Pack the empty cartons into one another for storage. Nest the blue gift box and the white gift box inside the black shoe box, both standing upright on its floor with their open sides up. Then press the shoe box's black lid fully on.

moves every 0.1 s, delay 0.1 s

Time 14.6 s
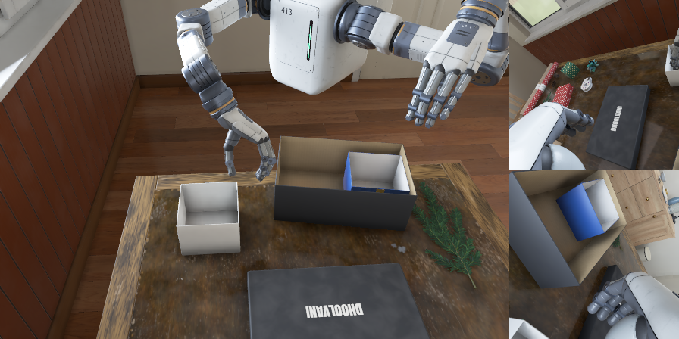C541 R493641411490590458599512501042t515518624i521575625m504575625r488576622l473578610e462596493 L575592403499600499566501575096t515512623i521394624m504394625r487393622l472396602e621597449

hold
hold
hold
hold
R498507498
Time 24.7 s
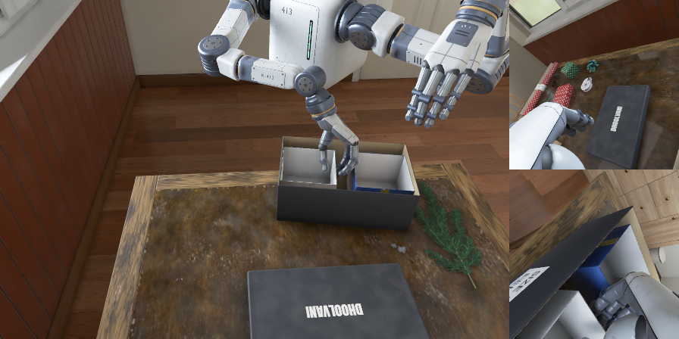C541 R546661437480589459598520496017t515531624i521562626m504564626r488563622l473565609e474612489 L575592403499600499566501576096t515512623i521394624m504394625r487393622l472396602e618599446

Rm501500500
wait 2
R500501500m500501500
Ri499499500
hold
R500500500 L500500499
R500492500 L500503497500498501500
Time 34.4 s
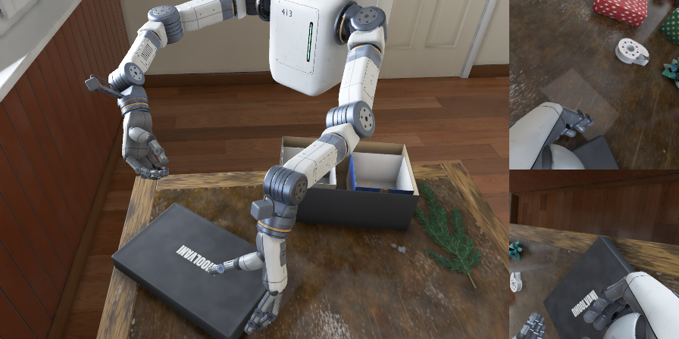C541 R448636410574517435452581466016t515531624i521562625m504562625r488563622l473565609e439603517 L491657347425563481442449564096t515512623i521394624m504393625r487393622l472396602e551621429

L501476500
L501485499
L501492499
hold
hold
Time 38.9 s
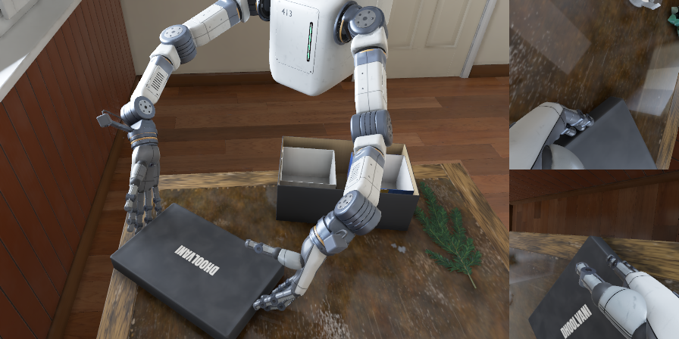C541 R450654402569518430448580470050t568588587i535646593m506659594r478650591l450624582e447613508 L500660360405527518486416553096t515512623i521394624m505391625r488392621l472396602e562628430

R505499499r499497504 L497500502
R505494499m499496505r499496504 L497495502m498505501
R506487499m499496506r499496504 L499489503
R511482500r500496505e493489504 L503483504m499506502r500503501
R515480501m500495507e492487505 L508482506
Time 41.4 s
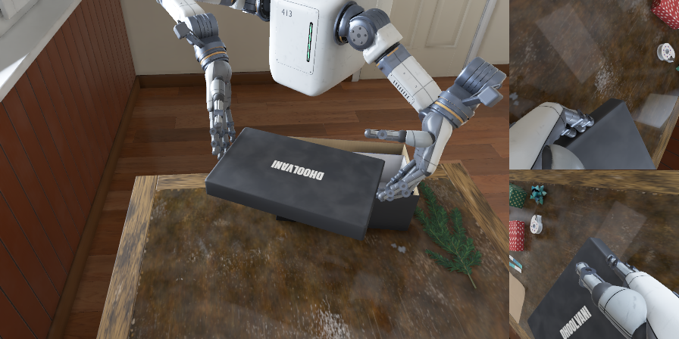C541 R499611422583519448456580460049t568588587i535646593m506658597r477648593l450624582e441575518 L558617392404528495474416548096t515512623i521394624m504394625r487394622l472396602e610632453

R524503517499492497500 L521504532501496502500e514511533
R523505517499492497500 L520506532501496503500e514510536
R524505517499492497500r500496506 L520507532501496503500e513509539
R525505518499492497500m500493508 L520507533501496502500e512507541
R524506518499492497500 L519506533501496502500r500500501e510504543
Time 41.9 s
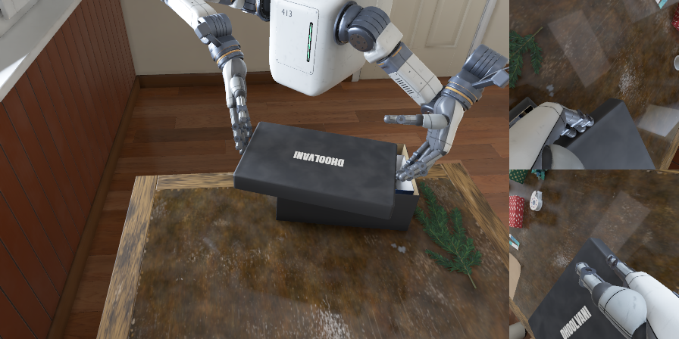C541 R509614431588520457460580455049t568588587i535646593m506657597r477648593l450624582e441574519 L571620409405527485469416545096t515512623i521394624m504393625r487394621l472396602e618637473

R524506518499492497500 L519506533501495502500e508502546
R524505517499492496500 L519507532501495502500e506500549
R525506518499492496500m499494507 L519507533501496503500e500502546
R524506517499493497500 L517506530501496503500r500500499e495504541
R522505516499493497500r500496505 L515506528500497502500e494500540
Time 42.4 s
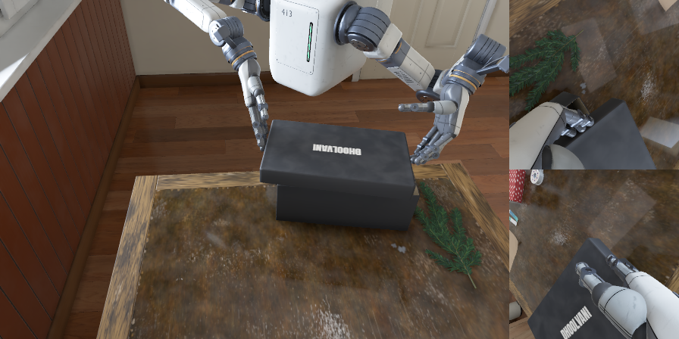C541 R518617440592519466466580452049t568588587i535646593m506657598r477648594l450624582e441574519 L582624423407527476465416541096t515512623i521394624m504393625r488393622l472396602e620637493

R519504513499494497500 L511505523500498502500m498509502e494499532
R515503510500495497500 L507503517501498503500
R511501505 L502502509
L498501503500501502500m499510502
Rr501496504
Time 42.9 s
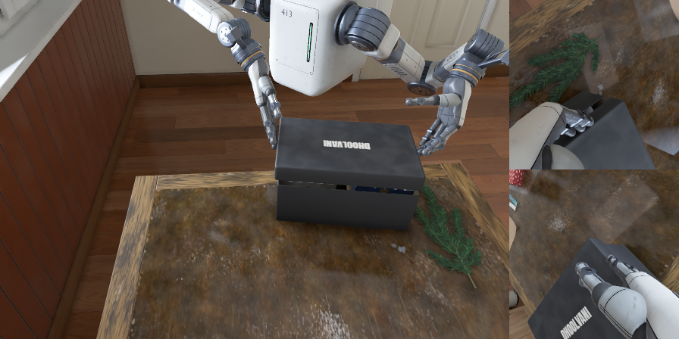C541 R524619445594520471468580450049t568588587i535646593m506657598r477648594l450624582e442573518 L589626432409527470462416539096t515512623i521394624m504393625r488393621l472396602e617637507

hold
R505500502499498496500 L495499501m499511502
R504502507496499495500 L495497505498502501500
R503505513494499494500m500494507 L494495510495502499500
R503507515494498493500e488521509 L493497511495502499500
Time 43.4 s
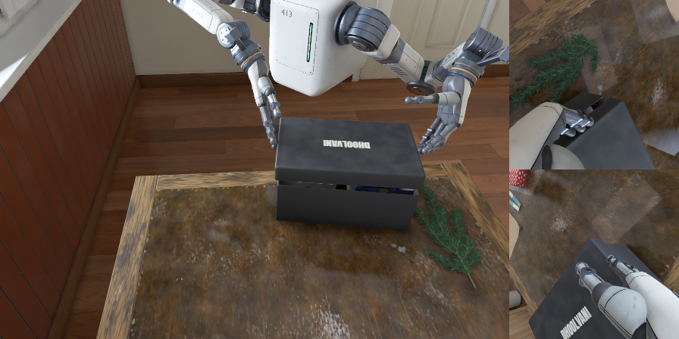C541 R523620447594516470469579446049t568588587i535646593m506657598r477647593l450624582e441573520 L588625434409529470460419542096t515512623i521394624m504393625r488393621l472396602e616638509

R504509513495498493500e484538508 L493500510495502499500
R505511507r500497505 L494506506
R506511502498499496500 L496510501
R509507498e499521495 L499508496
R511502495m499494508e503516491 L501504494m500511501
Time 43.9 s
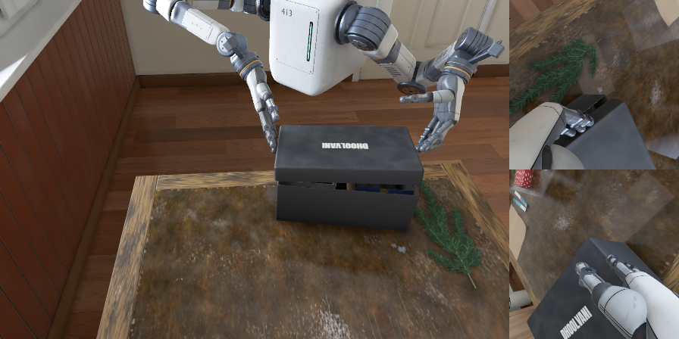C541 R523626449594512469472577443049t568588587i535646593m506657597r477648593l450624582e436587522 L588627435410530469458422546096t515512623i521394624m504393625r488393621l472396602e612640512

R512500493e503512490 L502502493
R512499493500498497500m500494509e503511490 L501502492
R510500494501498497500e505509490 L500505493501502502500
R509502496501498498500m500493509r501495506e504507492 L499507496503502503500m499509502
R509502497501497498500e504504493 L498508497503501504500
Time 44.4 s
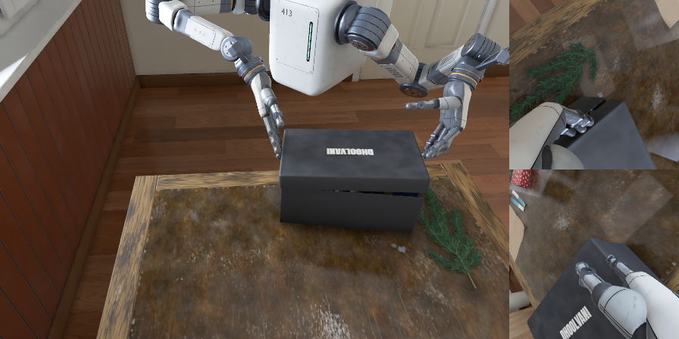C541 R526627446594514469471578445049t568588587i535646593m505657598r477648594l450624582e438590518 L591629432409530470459421545096t515512623i521394624m505395625r488393621l472396602e614640509

R509501497502497497500 L497508496503501504500m498509502
R509502497502498497500r501496504 L497508496503501503500
R509502498502498498500 L497508497503501503500r500501501
R508504498 L496510498503502504500
R509505498501497497500 L496512498503502504500m498506501
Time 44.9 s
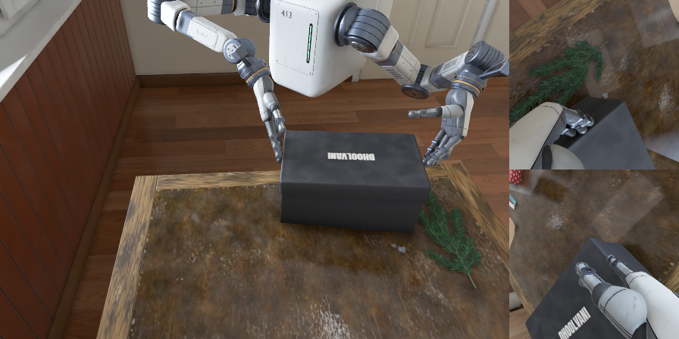C541 R526629444594517470469580448049t568588587i535646593m506657598r477648593l450624582e440589515 L592633430409530470460418542096t515512623i521394624m505397626r488393621l472396602e614640508

R509506499502497497500m500493508 L496511499503501504500
R508505500502498497500r500496506 L495510500m498507501r500501500
hold
Rr500496506 L495502499501502503500
L495501500r500502501
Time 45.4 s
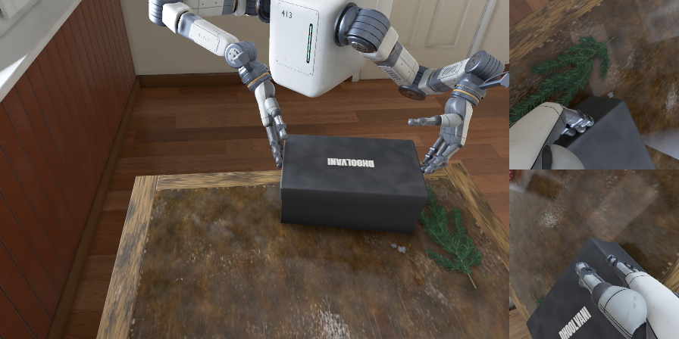C541 R527632443594519471468581451049t568588587i535646593m506658597r477648593l450624582e441589513 L592637430409529471461417539096t515512623i521394624m504394625r487392621l472396602e613641509

hold
Rm500492509 Lr500503501
R506499502r501495506 L494500500
R504499502 L492500501m499508502r500504501
R501499502 L489500502
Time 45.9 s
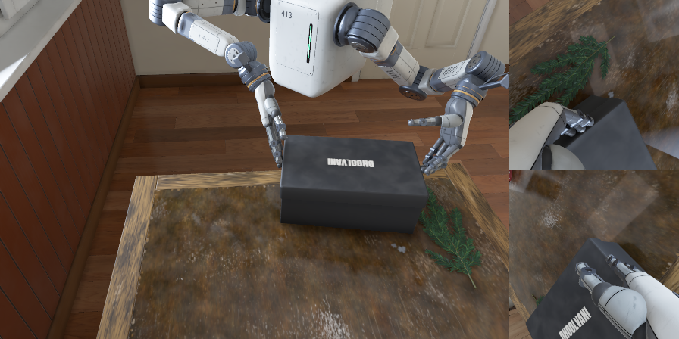C541 R527632443594519471468581451049t568588587i535646593m506657597r477648593l450624582e441589513 L592638430409529472461416539096t515512623i521394624m504394625r487392621l472396602e613641509

R498498503m500493509 L486500502
R497498504 L484500502
R498499503 L485500503r500504501
R500499503r500495506 L488500502
L490500501
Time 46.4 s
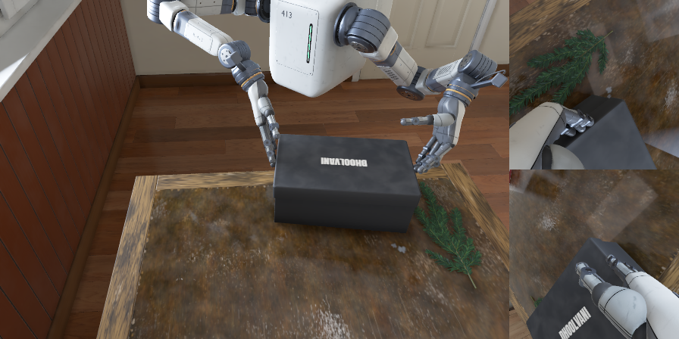C541 R522632444594519471468581451049t568588587i535646593m506657597r477648593l450624582e439589517 L588638431409530471461417539096t515512623i521394624m504393625r487392621l472396602e612642510

R505499502 Lr500504501
hold
L494500501r500505501
Rm499492510 L495500501
R502499502e498501502 L499500500m499509502
R496499503e496502506 L504500500
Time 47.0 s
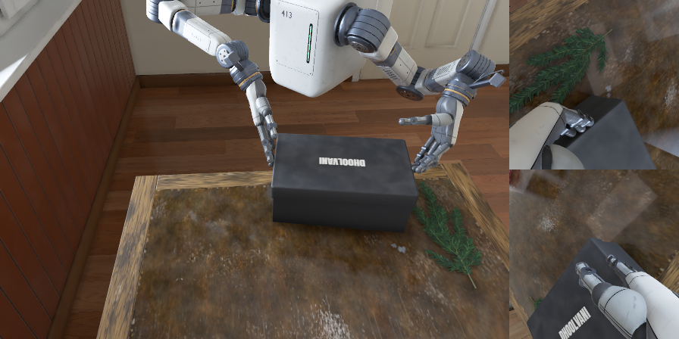C541 R522632444594519471468581451049t568588587i535646593m506657598r477648593l450624582e438589517 L588638431409529472461416539096t515512623i521394624m504394625r488394621l472396602e612642510

R491499503r499496505e495503509 L509500499r500503501
R489500502m500495505r499499502 L511501498m499505501r500499500
R490500501m500498501r500503497 L511500498m500501500r500497499
R493499501m500506493r500504495 L507499499m501494499r500497499
R496492501m500508491 L503494500m501493498r500498500
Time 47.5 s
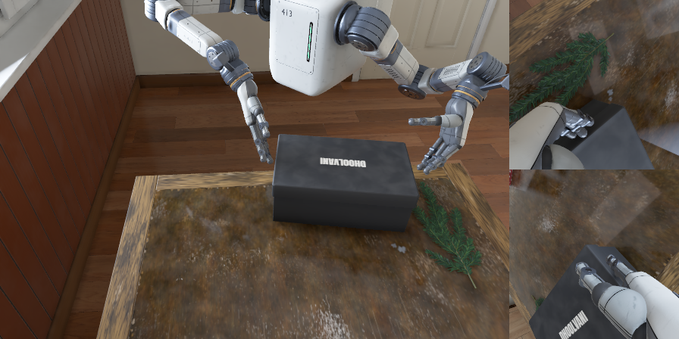C541 R517631445595516472471582450046t568588587i535646593m505651605r477646596l450624582e436590522 L593637430408527473464415539096t515512623i521394624m503400627r488395622l472396602e613641509

R499484501 L501487500m501494499
R503478499500500502500 L496482499r500499500
R509476497502499504500 L489481497500499500500
R519485494505499507500 L480487495500499498500
R528496492507500509500e525472469 L473495494501500496500
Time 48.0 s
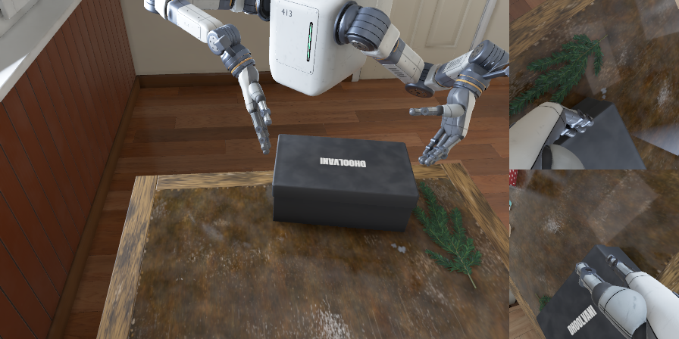C541 R520622444594522474467582452049t568588587i535646593m505657598r477646596l450624582e439582519 L588629429408528472462416539096t515512623i521394624m504394626r487393622l472396602e617638506

R533502490508500510500e532472465 L471500494501501496500
R531504490509500510500e533479467 L473501495501500497500
R522508493506500508500 L481505497501500498500
R512511496503500504500 L490510498
R504512499 L497510499
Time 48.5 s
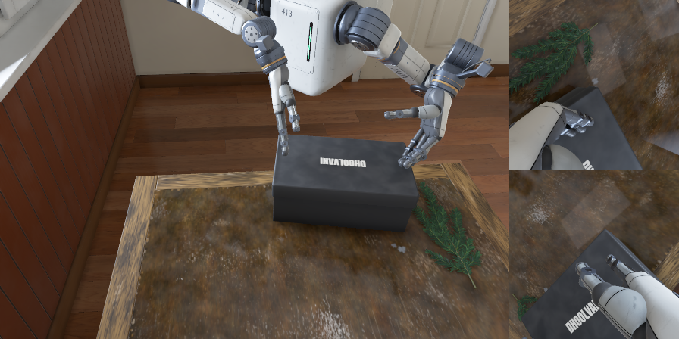C541 R533625440589539477455581462049t568588587i535646593m505657598r477646596l450624582e451573505 L577631427410534473458417537096t515512623i521394624m504394626r487393622l472396602e619637502

R501509500 L500507500
R500507500 L500506500
R500507500 L500507500
R500508500 L500507500
R500508500r500502497 L500506500
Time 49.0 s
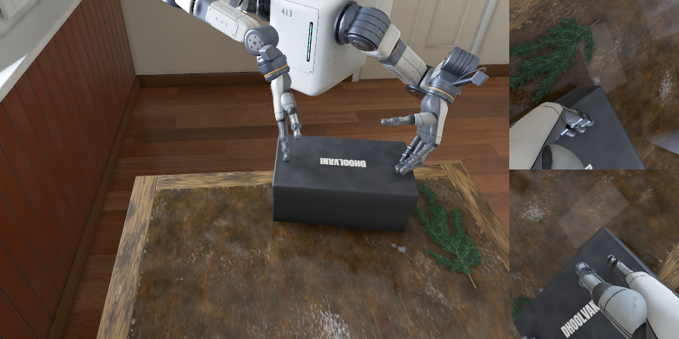C541 R534630440589539477455581462049t568588587i535646593m505657598r477646596l450624582e453575503 L577635426410534473458417537096t515512623i521394624m504394626r488394622l472396602e617639504

R500510500 L500507500
R500512500r499503495 L500507500
R500514499r498505493 L499507499r498497499
R500516499r496506491 Lr497495499l497497498
R500519498r495507489 Lr496494498l496496498
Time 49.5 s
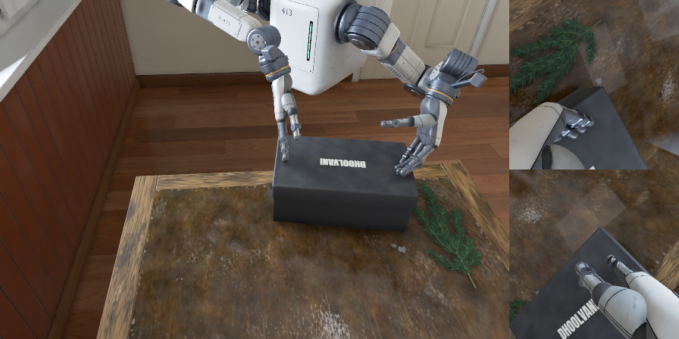C541 R534631441587542476451579463049t568588587i535646593m505657598r481644599l450624582e454574502 L577637427410535473457418538096t515512623i521394624m504394626r490398623l474399604e616639505

R500521498r494506489 Lr496493498
R499502497500500500500m500500499r493508487 L500502497501500500500r495491498
R499501497r492508486 L500502497r495491498l495494497
Rr491509484 Lr495490497l496494496
Rr496504491 Lr497489497l497493496
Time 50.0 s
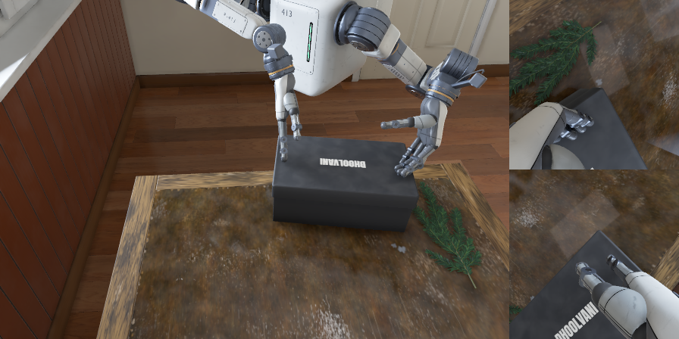C541 R534631440585546475448577463047t568588587i535646593m506654601r477649592l450624582e456572502 L577636426411536473456418537096t515512623i521394624m504394626r487397623l472398603e617639504

L500503500500500501500r497489497l497493496
Rr496503492 Lr497488496
R499506500r496503492 L501505499
R500509499r496504491 L501507499r497488496l498494496
R500511499501500498500 L501508499l498493496
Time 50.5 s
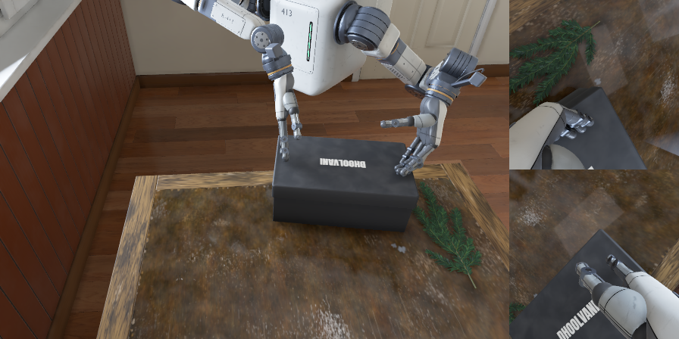C541 R534631440586545475449577462047t568588587i535646593m506654601r477650591l450624582e455573502 L577636426410535473457418538096t515512623i521394624m504394626r487396622l472397603e616639504

R499513499r496504490 L501508499r497487496
Lr497486495
Rr495504489 Lr496485495l497492495
Rr494505489 Lr496484495
R497512498r493503490 Lr496484494l496492495
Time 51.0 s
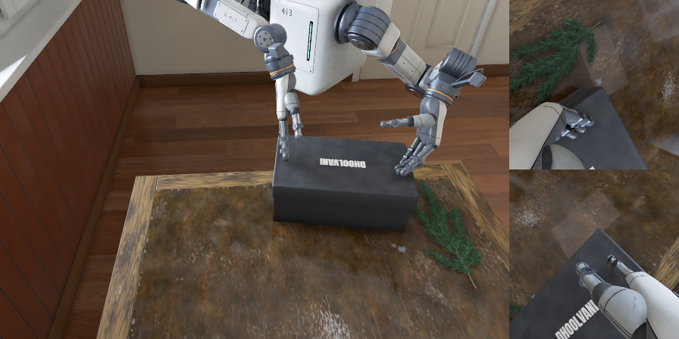C541 R535631441585547475447576463047t568588587i535646593m506654601r479650590l450624582e456572501 L577636427411536473456418537096t515512623i521394624m504394626r488397622l473397603e616639504

Rr492502494 Lr495483494
R498507498r492502495 L500504498
R499502499r491502496 L500501498r495482493
R499497499r491502497 L501496499r495482493l496491494
R499492500r492501499 L502492500l497492494
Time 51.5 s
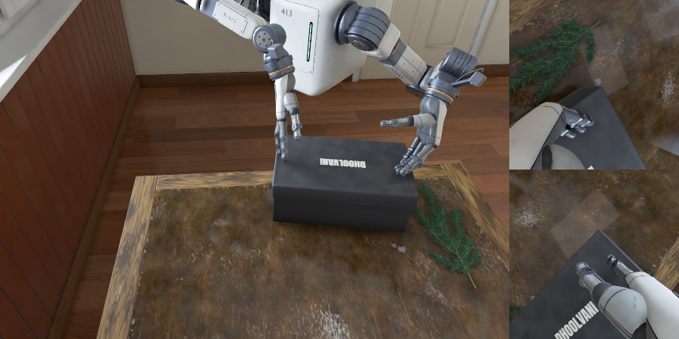C541 R534631440585546476448577463047t568588587i535646593m506654601r476650587l450624582e456572502 L577635426410535473456418537096t515512623i521394624m504394626r486392621l470392599e617638503

R499487500 L502489500l498495496
R499483500r502498505e497493505 L502487500r499491496l502504503
R495477502r506497507 L504481501r501501501l503507505
R489471506 L509474502r504511505l503506504
R477464513r504498504 L521465506r503513505l501502502
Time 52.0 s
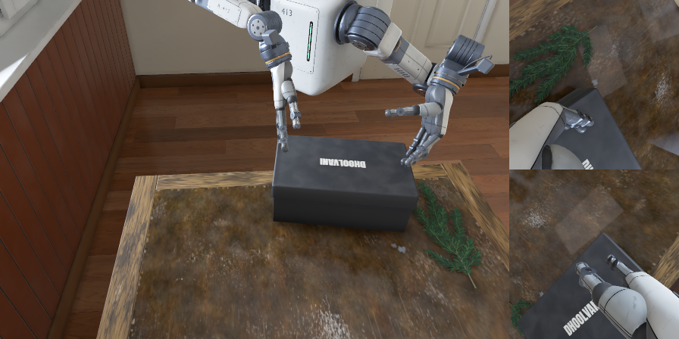C541 R532622441587543476450579463047t568588587i535646593m506654601r475649591l450624582e454570505 L578627427410535473457418537096t515512623i521394624m504394626r484380617l471393600e620635501

R468460518 L531459510500500500500r502510504l500501501
R467462519 L531461510
R473470516 L521474507r501502501l501502502
R485483509 L509490503
hold
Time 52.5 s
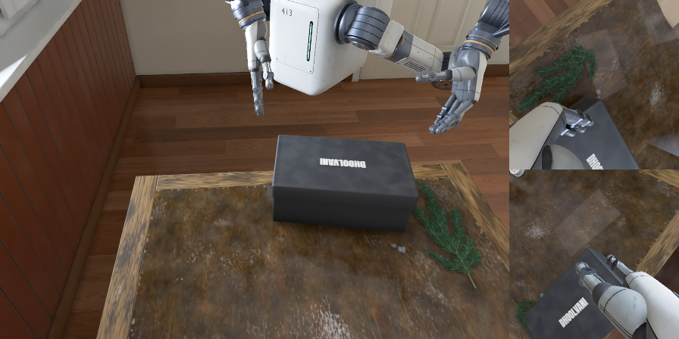C541 R517603449587543476450579463047t568588587i535646593m506654601r477648594l450624582e443566521 L591610431410535473457418537096t515512623i521394624m504394626r488393622l472396602e627626496

R500500500
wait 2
Ll499498499
R500501499
R499501499
hold
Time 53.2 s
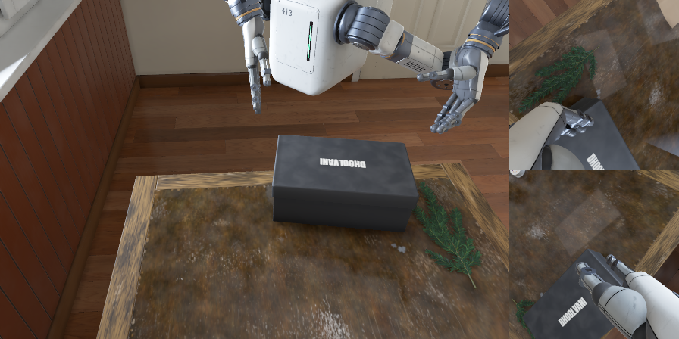C541 R517603449587543476451579463047t568588587i535646593m506654601r477648594l450624582e443567521 L591610431410535473457418537096t515512623i521394624m504394626r488393622l472396602e626626496

hold
hold
hold
hold
hold
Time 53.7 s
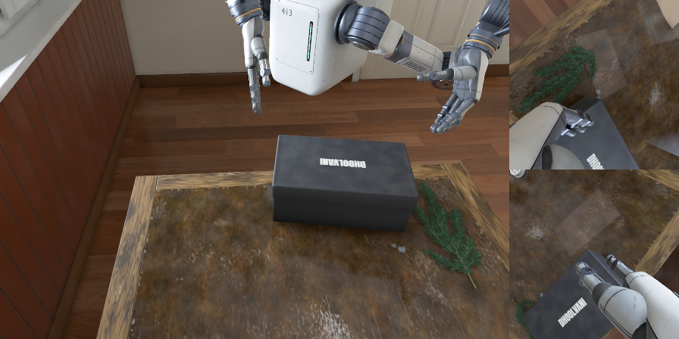C541 R517603449587543476451579463047t568588587i535646593m506654601r477648594l450624582e443567521 L591610431410535473457418537096t515512623i521394624m504394626r488393622l472395602e626626496

hold
hold
hold
hold
hold
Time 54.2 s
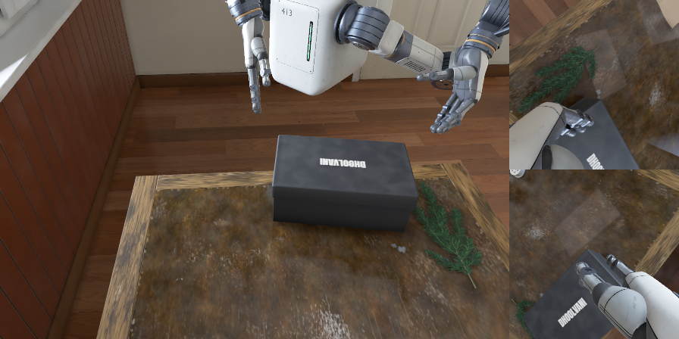C541 R517603449587543476451579463047t568588587i535646593m506654601r477648594l450624582e443567521 L591610431410535473457418537096t515512623i521394624m504394626r488393622l472395602e626626496

done
